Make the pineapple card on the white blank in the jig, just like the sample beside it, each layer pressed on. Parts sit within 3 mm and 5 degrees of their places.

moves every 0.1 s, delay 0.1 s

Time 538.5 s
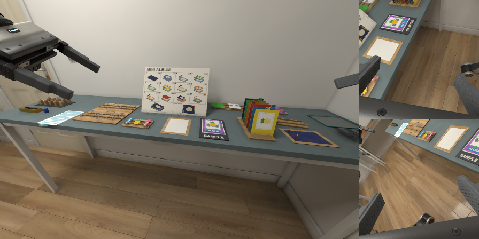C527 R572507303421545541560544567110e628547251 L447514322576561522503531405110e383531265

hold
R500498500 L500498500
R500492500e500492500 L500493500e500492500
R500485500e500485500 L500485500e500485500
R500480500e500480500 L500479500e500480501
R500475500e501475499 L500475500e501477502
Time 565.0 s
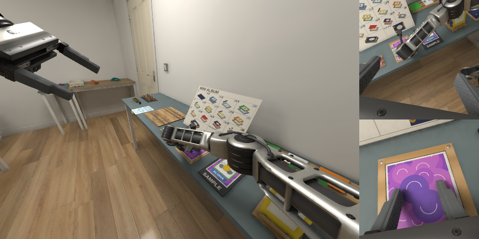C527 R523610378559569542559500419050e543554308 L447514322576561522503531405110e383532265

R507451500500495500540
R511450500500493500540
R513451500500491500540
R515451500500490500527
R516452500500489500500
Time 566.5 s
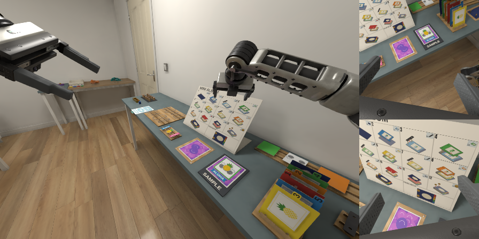C527 R560538377521570569596500471110e602524293 L447514322576561522503531405110e383532265

R546494497499483500500
R547502497500483500500
R546511497500483500500
R545518496500483499500
R542524497500484499500
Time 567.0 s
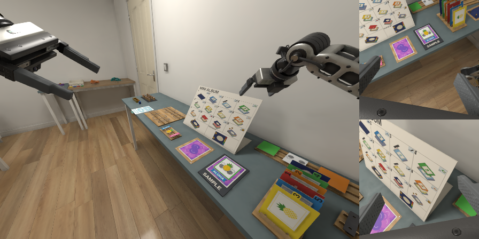C527 R585538375497570571600501503110e617531276 L447514322576561522503531405110e383532265

R538530497500484500500
R533535497500485500500
R530539497500486499500
R526543497500487499500
R522545497500487500500
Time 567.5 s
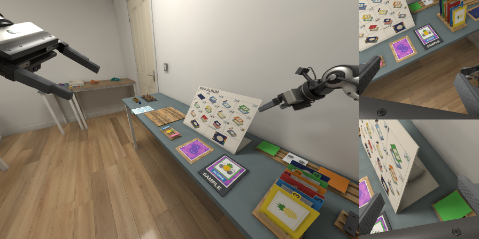C527 R605557373478570568595500531110e623538267 L447514322576561522503531405110e383532265

R520546497500488500500
R518547498500488499500
R516548498500488499500e497509507
R514547498500489500500e495508511
R512540498500491500500e494509512
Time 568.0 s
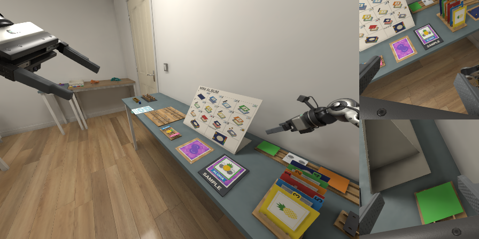C527 R614580372464570561586500550110e623542267 L447514322576561522503531405110e383532265

R508531498500493499500e494511511
R504518499
R502506500500499500500
R500501500
hold
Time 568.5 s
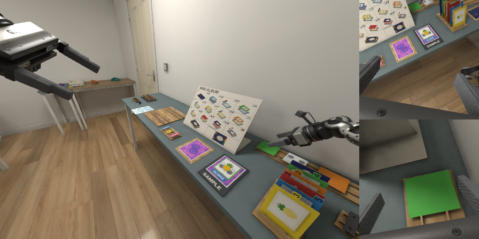C527 R618594372458570557581500559110e620546272 L447514322576561522503531405110e383532265

hold
hold
R500507504
R500515508
R500520509500499500500
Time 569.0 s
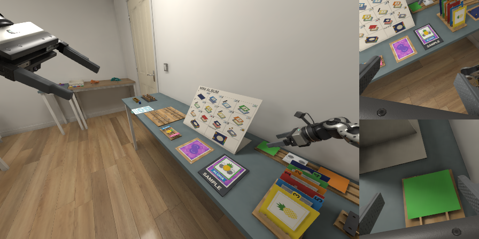C527 R618597373458570557581500559110e620547272 L447514322576561522503531405110e383532265

R501519509
R501516507
R500512505
R500510503
R500508502
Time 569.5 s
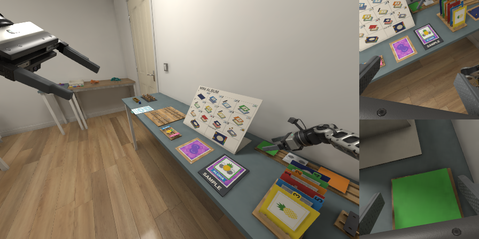C527 R618606377458570557580500560110e614552280 L447514322576561522503531405110e383532265

R500505501
R500503500499499500500
R500502500
hold
hold
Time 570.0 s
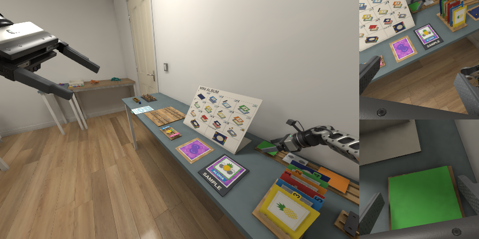C527 R618608377457571556580501560110e612553282 L447514322576561522503531405110e383532265

R500500500500500500484
hold
hold
R500500500500500499497
hold
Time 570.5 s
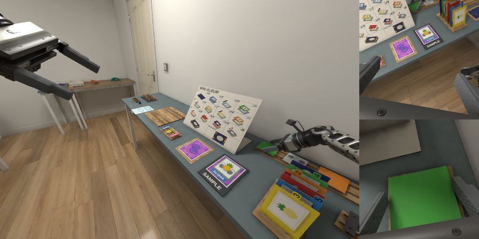C527 R618608377457571556580500561095e612553282 L447514322576561522503531405110e383532265

hold
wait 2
R500483498
R498465496
R493456489
R487455482500500501500
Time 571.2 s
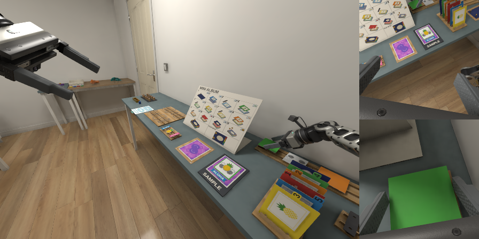C527 R617598375458571556580500560095e618547276 L447514322576561522503531405110e383532265

R484454478
R482455477
R480457477500500500500
R476459478
R470462478
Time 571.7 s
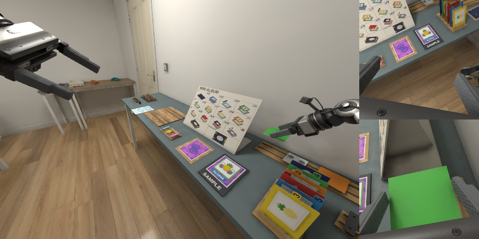C527 R609575364458571557580500560095e625540262 L447514322576561522503531405110e383532265

R465466479500500501500
R460474481
R455482484
R450491489500500500500
R448501493
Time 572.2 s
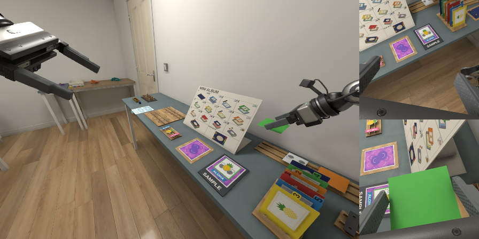C527 R589559354458571557580500559095e627538254 L447514322576561522503531405110e383532265

R448510498
R450516503500500501500
R452521507e491501525 Le500500499
R455525510
R458527514
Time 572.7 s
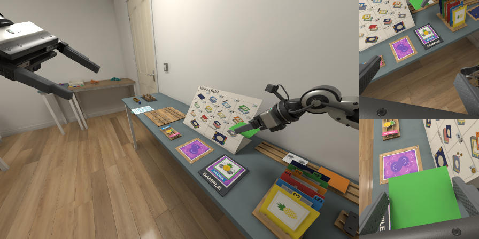C527 R561565353458571557581500559095e624538264 L447514322576561522503531405110e383531265

R460531517500501500500
R463531521
R466532523
R470533527
R473533530
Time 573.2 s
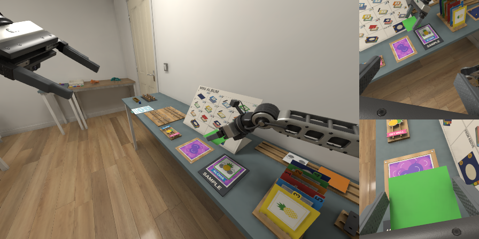C527 R538583365459571557581500559095e611545285 L447513322576561522503531405110e383531265

R477533534
R480532534
R487530525
R494527514
R499516506
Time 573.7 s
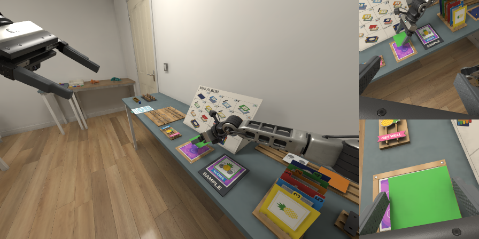C527 R527599380458571557581500559095e598552296 L447513322576561522503531405110e383531264

R500506502e498499501
R501501501
R501500500
hold
hold
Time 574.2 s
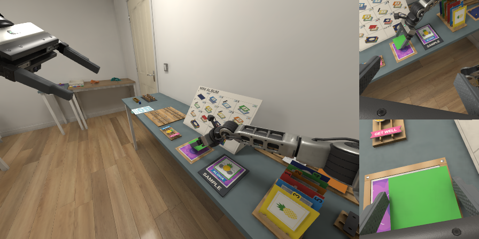C527 R526604382459571558581500558095e596553297 L447514322576561522503531405110e383531264

R496505499
R491510498
R491511498
R493508498
R496507498
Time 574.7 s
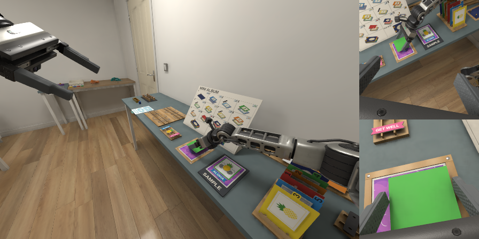C527 R524607381459571558581500558095e595555297 L447514322576561522503531405110e383531264

R497507499
R498505500
R499504500
hold
R500501500500500500507
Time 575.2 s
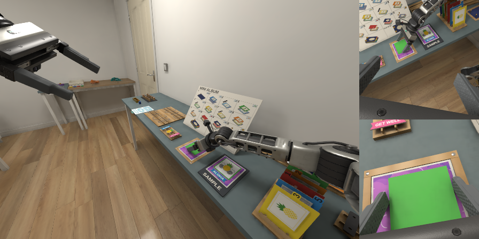C527 R522610381459571558581500558095e594557298 L447514322576561522503531405110e383531264

hold
hold
R500497500
R500493500
R500491500
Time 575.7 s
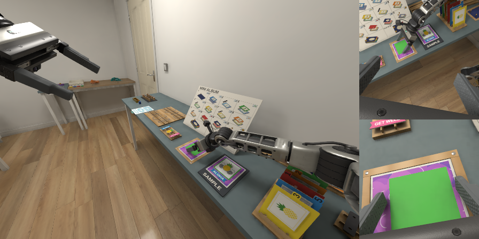C527 R522610381459571558581500558102e594556298 L447514322576561522503531405110e383531264

R500492500
R500495500
hold
hold
R501503500500500500460
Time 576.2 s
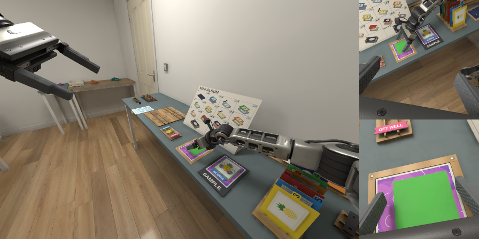C527 R522607380459571558581500558102e594555298 L447514322576561522503531405110e383531264

R501507500500500500460
R500509500500500500466
R500508500
R500506500
R499505500
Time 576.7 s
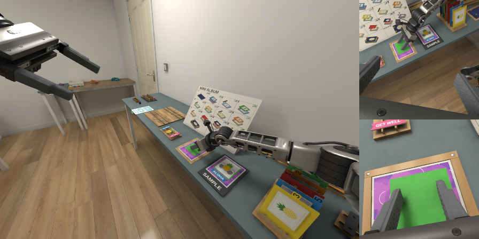C527 R522611380459571558581500558050e594557298 L447514322576561522503531405110e383531264

R499505500
R499506500
hold
hold
hold
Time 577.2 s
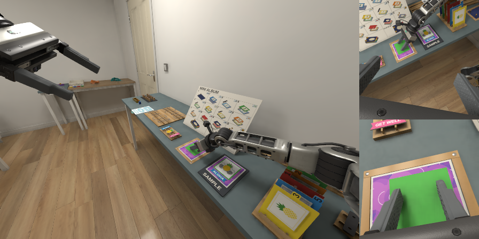C527 R522611381458570558581500558050e593558298 L447514322576561522503531405110e383531265

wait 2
R502489499
R504471497
R508456492500501500500
R516455485500501500540e523476489
R523458480500501500540
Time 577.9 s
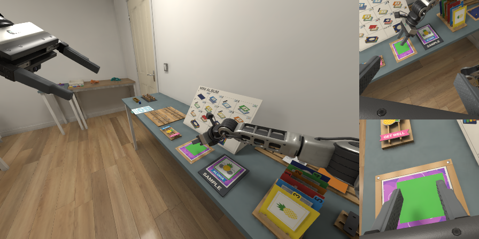C527 R526595377459570558582500558065e600550295 L447514322576561522503531405110e383531264

R527463477500500500535
R531465477500500501500
R535467478
R537468479499501500500
R539470481
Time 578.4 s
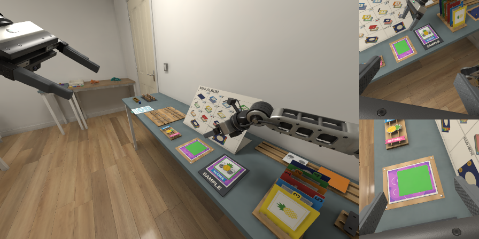C527 R541577366459570559582500557100e613543283 L447514322576561522503531405110e383531264

R541472482
R542474483500500500500
R544476484500501500500
R545478485
R547480486
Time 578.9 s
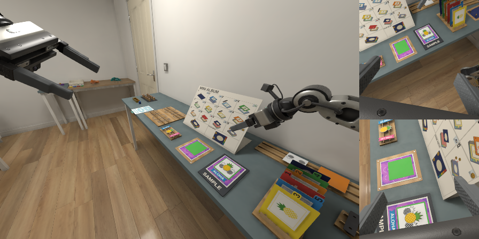C527 R567561355460570559583500556100e625538262 L447514322576561522503531405110e383531265

R548483487
R550488488500501500500
R550492488
R551497489500501500500
R552502492
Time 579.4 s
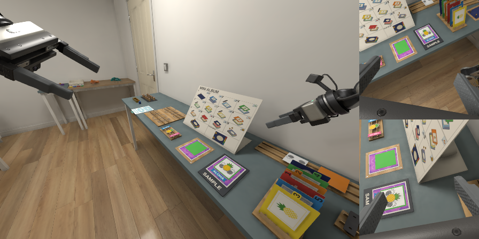C527 R592555349460570560584500555100e628537250 L447514322576561522503531405110e383531264

R551510494
R549518495500501500500
R544527497
R540533500
R535539503
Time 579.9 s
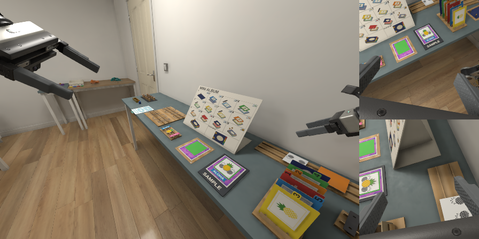C527 R618564346461569560584501554100e629537242 L447514322576561522503531405110e383531265

R531543504500501500500
R527545505
R525544505
R520538504
R515530503500501499500
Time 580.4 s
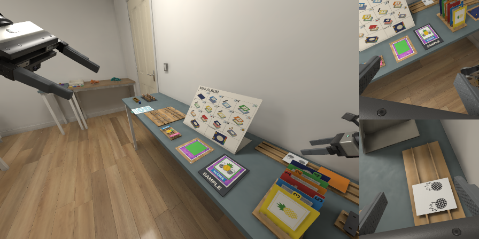C527 R635589348461569561585501553100e628540249 L447514322576561522503531405110e383531264

R508518502
R503507501
hold
R500500500500500500500
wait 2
R497508504
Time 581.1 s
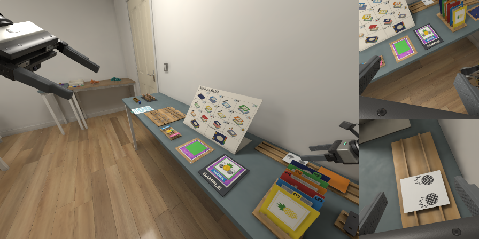C527 R638594349462569561585500553100e628541252 L447514322576561522503531405110e383531264

R495516507
R495519509500499500500
R495518508
R495516507
R497513505
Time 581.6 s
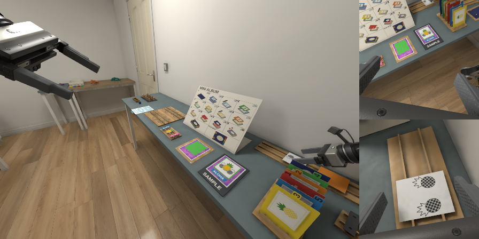C527 R635603353461569561584500554100e627543257 L447514322576561522503531405110e383531264

R499510503
R499507502500499500500
R500505501
R500503500
R499502500
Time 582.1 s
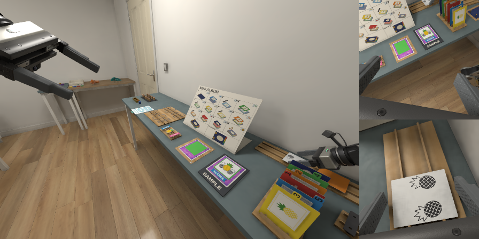C527 R635607354461569560584500554100e626545260 L447514322576561522503531405110e383531264

hold
hold
R500500500500500500485
hold
hold
hold
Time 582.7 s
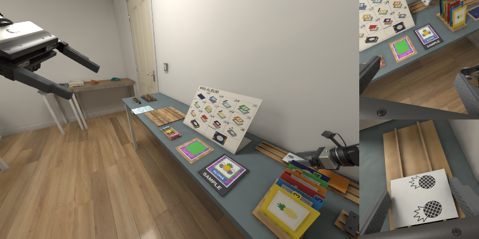C527 R634608354461569560584500554087e626545260 L447514322576561522503531405110e383531264

hold
R500500500500500500497
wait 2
R498483500
R494467499500501500500
R484459497500503500500
R473460497500504500500
R468461497500504500500
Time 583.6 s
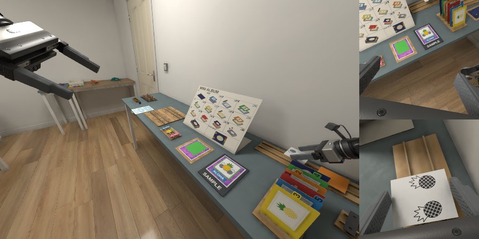C527 R631596353462569561585500552087e627541254 L447514322576561522503531405110e383531265

R466461496500504500500
R466461496500505500500
R466462496500505500500
R465463497500504501500
R465462497500504501500
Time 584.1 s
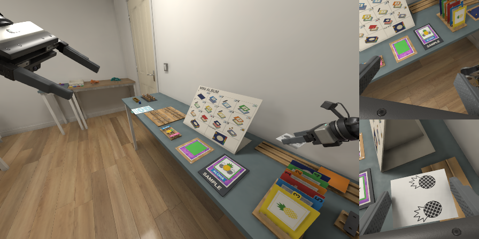C527 R612574351468570564589499545087e629537244 L447514322576561522503531405110e383531265

R465462496500505500500
R466462496500505500500
R466462497500505501500
R466462497500505501500
R465462496499504501500
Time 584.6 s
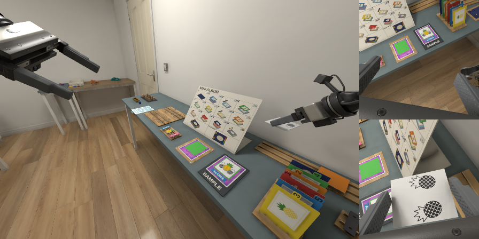C527 R593553349474569567593499536087e629537247 L447514322576561522503531405110e383531265

R466463496499504500500
R471468497500504500500e491494526
R477475498500503500500
R488486499500502500500
R496496500
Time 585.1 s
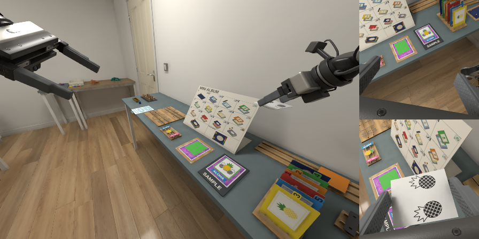C527 R577534347480569569596499529087e625535261 L447514322576561522503531405110e383531265

hold
hold
B501500501
B506500508
B516500520
